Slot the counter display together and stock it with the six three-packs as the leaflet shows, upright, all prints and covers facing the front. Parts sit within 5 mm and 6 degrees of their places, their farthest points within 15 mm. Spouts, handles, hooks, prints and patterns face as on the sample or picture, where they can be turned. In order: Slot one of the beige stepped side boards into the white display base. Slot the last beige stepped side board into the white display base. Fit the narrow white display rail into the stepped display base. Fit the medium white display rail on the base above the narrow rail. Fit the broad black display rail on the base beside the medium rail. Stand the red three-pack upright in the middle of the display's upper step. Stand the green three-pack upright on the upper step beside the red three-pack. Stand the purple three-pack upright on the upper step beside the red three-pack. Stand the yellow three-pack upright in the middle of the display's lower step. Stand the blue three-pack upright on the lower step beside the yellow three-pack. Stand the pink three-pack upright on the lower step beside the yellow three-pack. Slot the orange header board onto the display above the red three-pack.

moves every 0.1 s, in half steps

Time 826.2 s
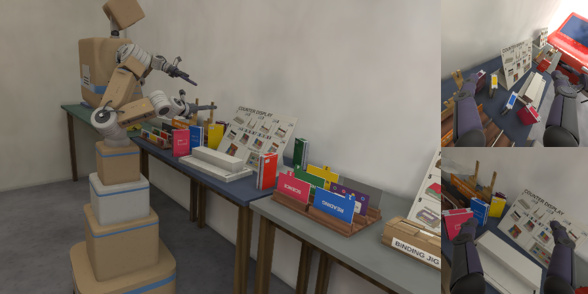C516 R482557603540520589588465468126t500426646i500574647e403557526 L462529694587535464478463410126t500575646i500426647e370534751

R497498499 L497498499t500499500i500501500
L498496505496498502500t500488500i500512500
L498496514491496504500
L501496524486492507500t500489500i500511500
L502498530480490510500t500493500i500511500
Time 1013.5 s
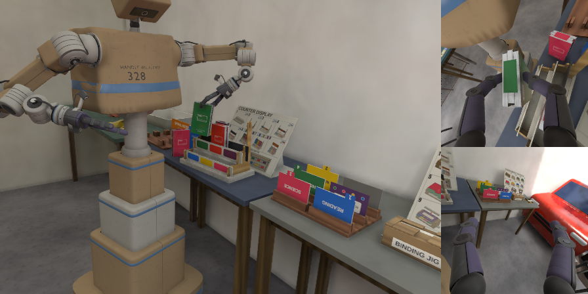C516 R430551473598520496503465406126t500426646i500574647e319540513 L485552603424565504534535587026t500521645i500479645e530488653

L468516574499540498500e499478489
L480512577500538496500e497476495
L499506574499536489500e495468498
L513504570497534486500e493466504
L522498549496526487500e493472504
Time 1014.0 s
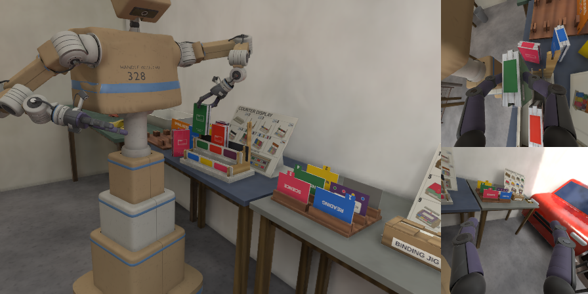C516 R429551473598520496503465406126t500426646i500574647e319540513 L484555623434570526563533571026t500521645i500479645e528481653

L522496531496518488500e494476501
L514496515e496484497
hold
hold
L498496501501500497500
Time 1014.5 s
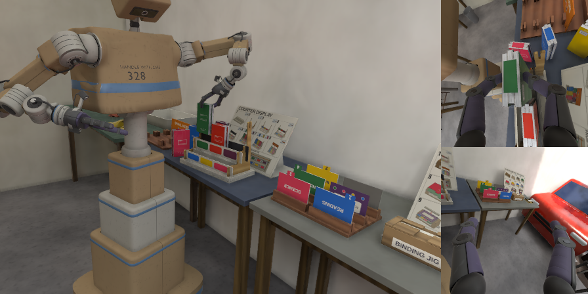C516 R430551473598520496503465406126t500426646i500574647e319540513 L487555625438573529568531567026t500521645i500479645e528478654

L498496501
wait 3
L498498501
L499500503
hold
hold
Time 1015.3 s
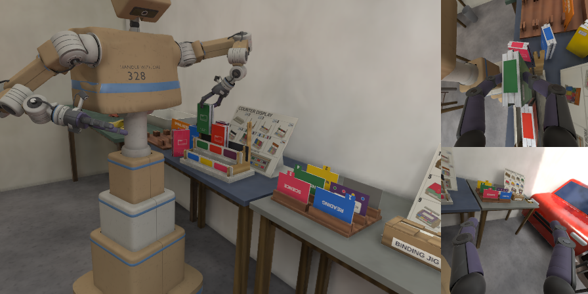C516 R429551473598520496503465406126t500426646i500574647e319540513 L487555626439574529568530567026t500521645i500479645e528478654

hold
L498498501
L500502500
L504504498
L504504498501502502500
L502504499
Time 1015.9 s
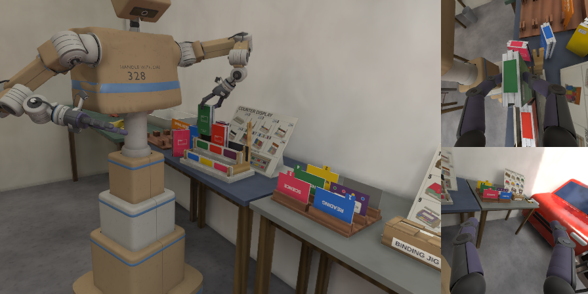C516 R429551473598520496503465406126t500426646i500574647e319540513 L488557625438573530568530567026t500521645i500479645e528479653

L500504500500500500500
L498504501
L499506503
L498506501
L498506501
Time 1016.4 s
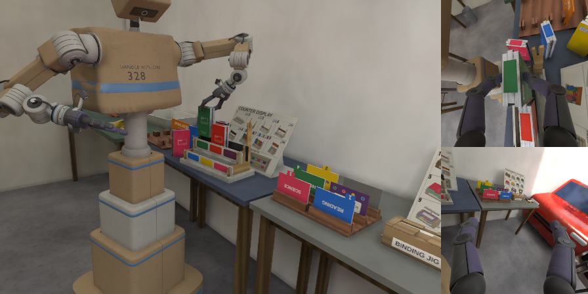C516 R429551473598520496503465406126t500426646i500574647e319540513 L488559625438573530568530567026t500521645i500479645e529480652

L498506501
L501506502
L502506504
L500506504
L500506504
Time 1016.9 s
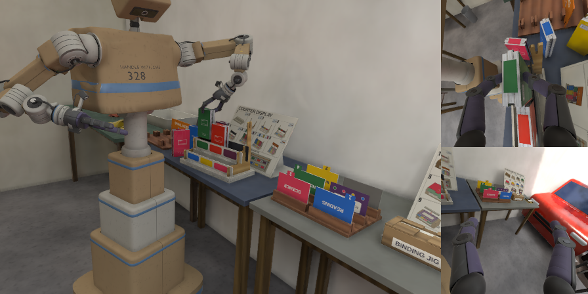C516 R429551473598520496503465406126t500426646i500574647e319540513 L488561626438573530568530567026t500521645i500479645e529481652

L502506504
L501508502
L499508503
L498508501
L498508501
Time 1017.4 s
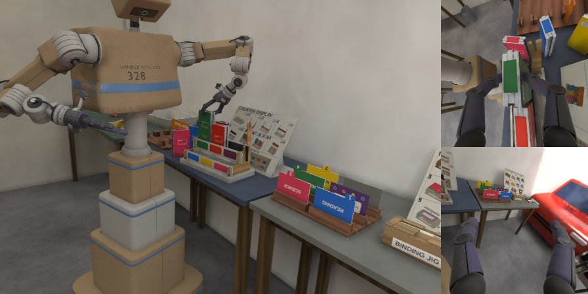C516 R429551473598520496503465406126t500426646i500574647e319540513 L489564626438573530568530567026t500521645i500479645e529483651

L498508501
L498508501
L498508501
L498508501
L498508501
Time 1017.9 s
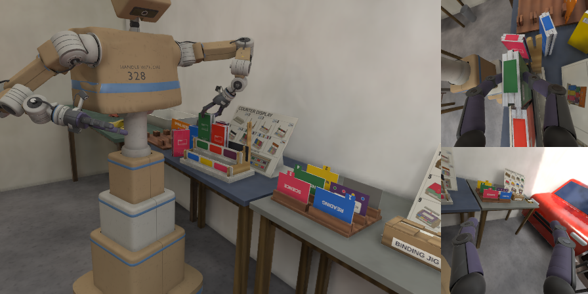C516 R429551473598520496503465406126t500426646i500574647e319540513 L489567626438573530568530567026t500521645i500479645e530484650

L498508501
L498508501
L498508501
L498508501
L498508501
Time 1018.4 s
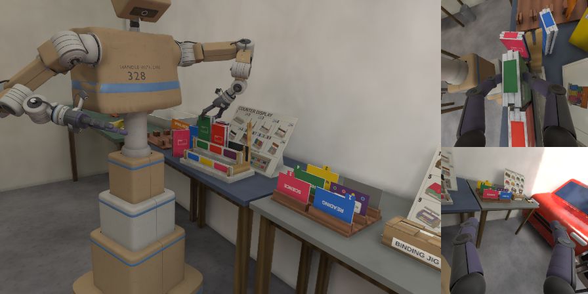C516 R429551473598520496503465406126t500426646i500574647e319540513 L489570626438573530568530567026t500521645i500479645e530486649

L498508501
L498508501
L498508501
L498508501
L498508501
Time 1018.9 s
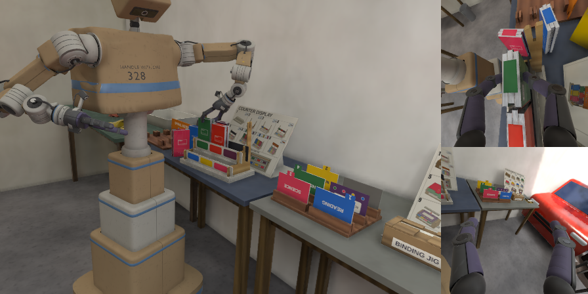C516 R429551473598520496503465406126t500426646i500574647e319540513 L488573626438573530568530567026t500521645i500479645e531488648

L498508501
L498508501
L498508501
L498508501
L500508500
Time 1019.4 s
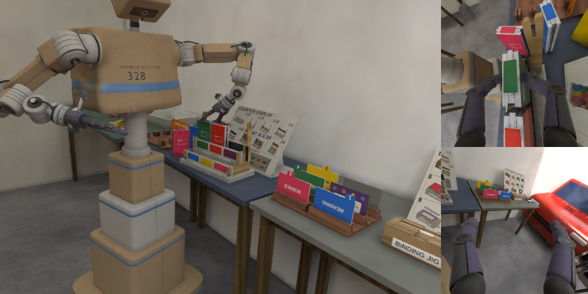C516 R429551473598520496503465406126t500426646i500574647e319540513 L488576626438573530568530567026t500521645i500479645e531490647

L500506500
hold
L498496501
hold
hold
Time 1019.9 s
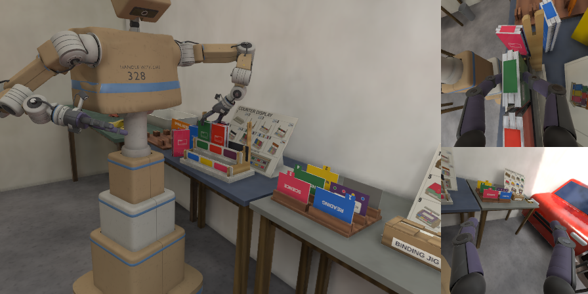C516 R430551473598520496503465406126t500426646i500574647e319540513 L488576626438573530568530567026t500521645i500478645e531490647

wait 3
L499498503t500479491i500530487
Lt500496499i500506499
L498498501t500502500i500499500
Lt500504500i500497500
Li500497500
hold
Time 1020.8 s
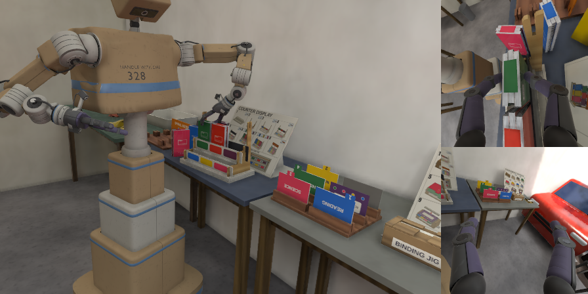C516 R429551473598520496503465406126t500426646i500574647e319540513 L488576626438573530568530567034t500525645i500475646e531490647

Lt500501500
Lt500502500i500498500
Lt500503501i500498501
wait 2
L506482499i500499500
L515464495
L518454491
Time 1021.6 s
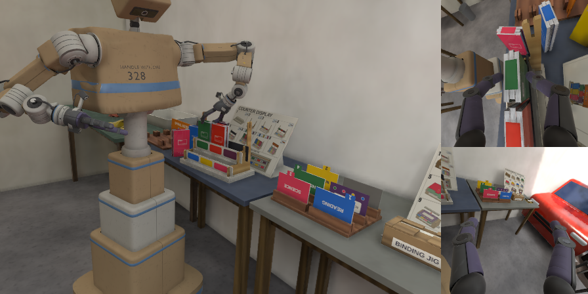C516 R429551473598520496503465406126t500426646i500574647e319540513 L490573625439573529568530567040t500528646i500472647e531488648

L517452489t500505500i500495500
L514454484500498500500
L507460474499494503500
L490472453496486504500
L474484435492476506500
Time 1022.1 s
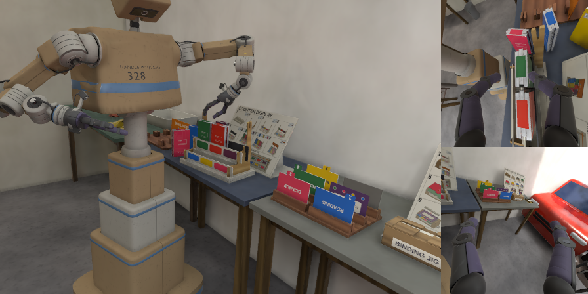C516 R429551473598520496503465406126t500426646i500574647e319540513 L492563618436573525564532570049t500533646i500468646e530483647

L470490430490472507500
L470488432490472507500
L477490445492478506500e500508504
L484492459494482505500e499504503
L491494478
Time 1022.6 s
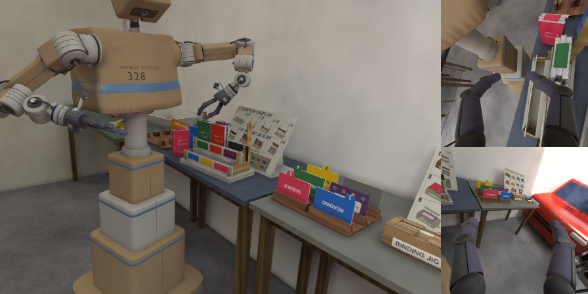C516 R429551473598520496503465406126t500426646i500574647e319540513 L486560602429570506547540579049t500533646i500467646e531486648

hold
hold
hold
B496499505
B486495518
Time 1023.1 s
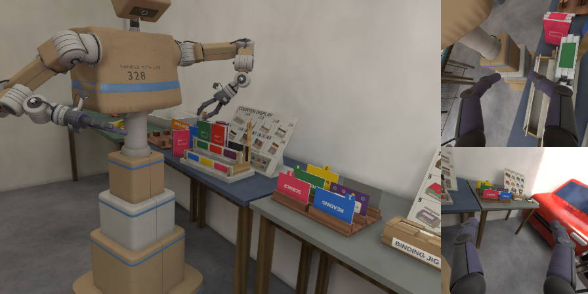C516 R430551473598520496504465406126t500426646i500574647e319540513 L486560601429570504545541580049t500533646i500467646e530486649

B471490536
B459485551
B453483559
B452482561
B456484556
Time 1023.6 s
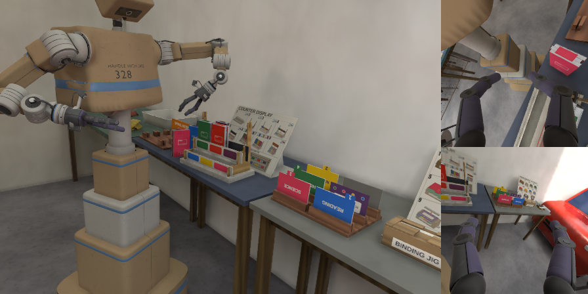C516 R427551484597520514520465409126t500426646i500574647e311540502 L458560620429570491530541586049t500533646i500467646e494486674

B467489541
B482494522
B493501513
B495513520
B490525536
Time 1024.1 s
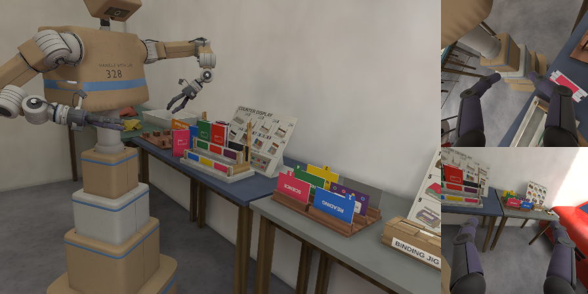C516 R428552490595520524530465411126t500426646i500574647e311540497 L446560628430570485521540589049t500533646i500467646e475486687

B484535552
B481540561
B481539560
B484534552
B488526539
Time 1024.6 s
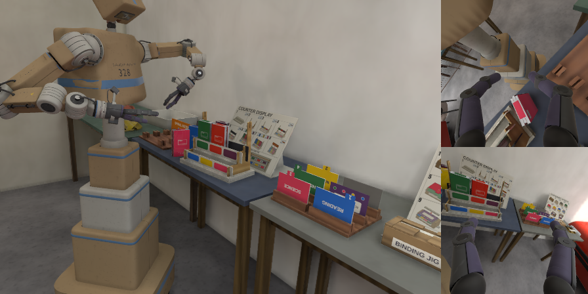C516 R443551524588520542547465419126t500426646i500574647e327540506 L433560663435570470503541591049t500533646i500467646e450486725

B494514521
hold
hold
hold
hold
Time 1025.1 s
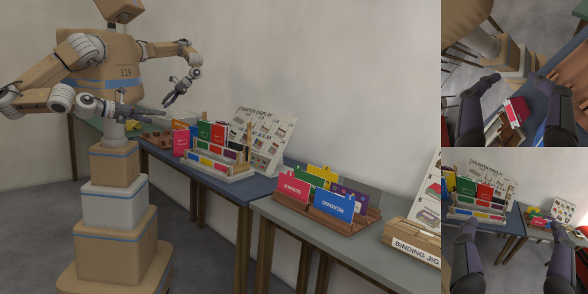C516 R446551529587520546550465421126t500426646i500574647e330540508 L431560667436570468499541591049t500533646i500467646e445486731

hold
hold
hold
hold
L504502500500492500500
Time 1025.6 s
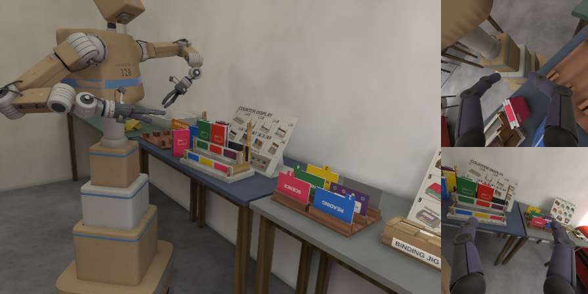C516 R446551529587520546550465421126t500426646i500574647e330540508 L430560667436570468499541591049t500533646i500467646e445486731

L511506499499482503500
L518510500498472505500
L522512500498466505500
L526514503498462505500
L528514502498462505500
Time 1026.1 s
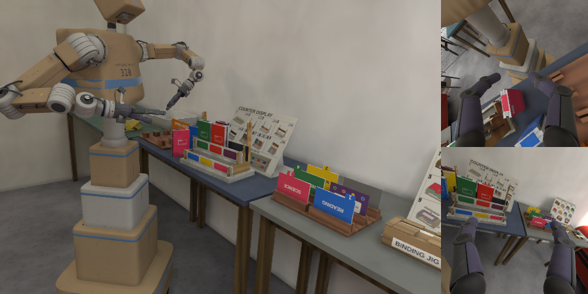C516 R446551529587520546550465421126t500426646i500574647e330540508 L436563667443567452475541588049t500533646i500467646e440491737

L530514505499462507500
L530512507499462507500
L532510511499462507500
L533510513499462507500
L533510517502462508500
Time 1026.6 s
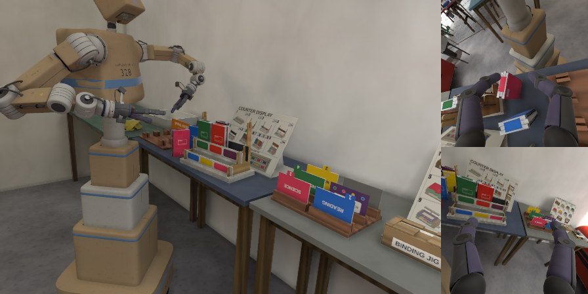C516 R446551529587520546550465421126t500426646i500574647e330540508 L445567669458563434444539573049t500533646i500467646e432495743

L534508519502462508500
L538506521502462508500
L539506525500462509500
L540506527500462509500
L539506530503462510500
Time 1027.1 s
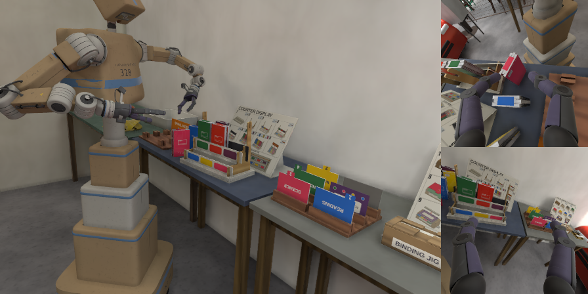C516 R446551529587520546550465421126t500426646i500574647e330540508 L456569674477561424419532550049t500533646i500467646e425498748

L540506531503462510500
L541506533500462509500
L542508535500462509500
L542508535501464511500
L540508536501464511500
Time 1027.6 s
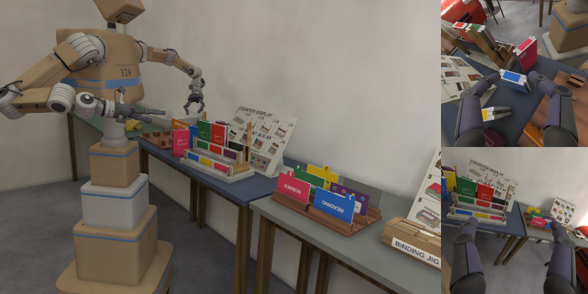C516 R446551529587520546550465421126t500426646i500574647e330540508 L468572683498561420405523520049t500533646i500467646e420500750

L542508539500462509500
L538508541500462509500
L538508541497462508500
L538510544497462508500
L536510545497462508500
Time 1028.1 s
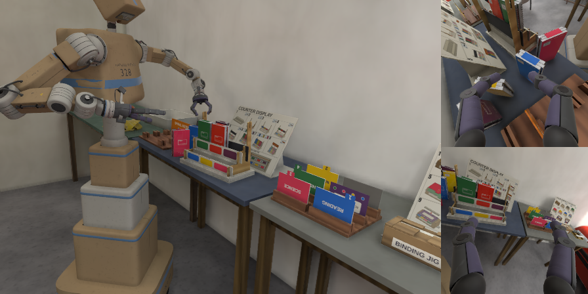C516 R446551529587520546550465421126t500426646i500574647e330540508 L480575695520560423402514486049t500533646i500467646e416501751

L534510546496462506500
L530510547496462506500
L527512549496462506500
L524512548496462504500
L522512549496460504500
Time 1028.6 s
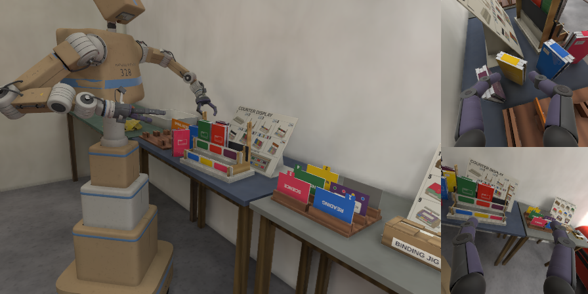C516 R446551529587520546550465421126t500426646i500574647e330540508 L489579708541559431412506453049t500533646i500467646e412502752

L521510550495462503500
L517510552495462503500
L513508547495464503500
L509506540494470501500
L507502528496480500500
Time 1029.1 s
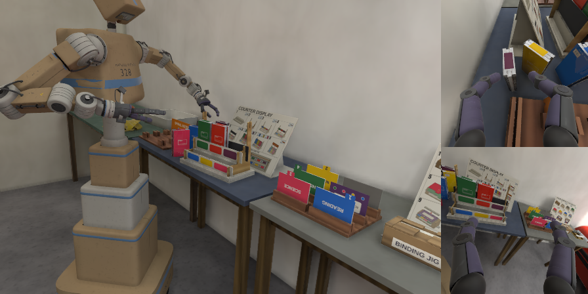C516 R446551529587520546550465421126t500426646i500574647e330540508 L494582721560558444431500427049t500533646i500467646e409502753

L503500514500490500500
L499498503500496500500
hold
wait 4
L499496498
hold
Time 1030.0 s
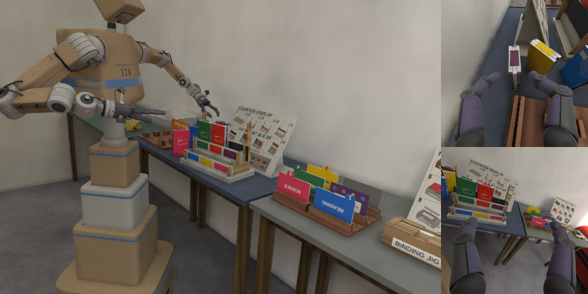C516 R446551529587520546550465421126t500426646i500574647e330540508 L495582723562557446435500424049t500533646i500467646e408503753

L498496496
hold
hold
L511506490
L521518480502500499500
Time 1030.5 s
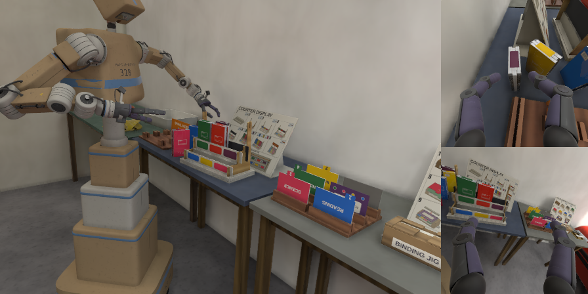C516 R446551529587520546550465421126t500426646i500574647e330540508 L497583721562557446435500424049t500533646i500467646e409503753

L530526471
L534528470
L532528470
L529526472
L526522476
